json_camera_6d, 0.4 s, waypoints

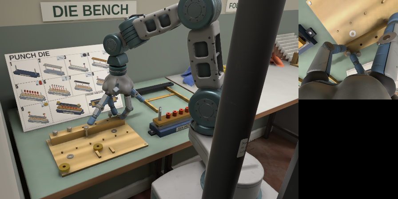R -113 52 920, -4 90 44, -74 -32 59, 22, tips 0 -21 157, 124 0 138, 0 20 157, -124 0 138. Base. Camera 514, 4 -89 -44
{"arm": {"position": [-0.113, 0.052, 0.920], "rotation": [-0.672, 0.305, -0.675, -0.740, -0.325, 0.589], "gripper": 0.022, "thumb": [0.000, -0.021, 0.157], "index": [0.124, 0.000, 0.138], "middle": [0.000, 0.020, 0.157], "ring": [-0.124, 0.000, 0.138]}, "base": [0.000, 0.000, 0.000]}

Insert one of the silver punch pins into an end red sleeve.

{"arm": {"position": [-0.113, 0.051, 0.921], "rotation": [-0.671, 0.305, -0.675, -0.740, -0.326, 0.589], "gripper": 0.014, "thumb": [0.000, -0.017, 0.157], "index": [0.124, 0.000, 0.139], "middle": [0.000, 0.016, 0.157], "ring": [-0.124, 0.000, 0.139]}, "base": [0.000, 0.000, 0.001]}
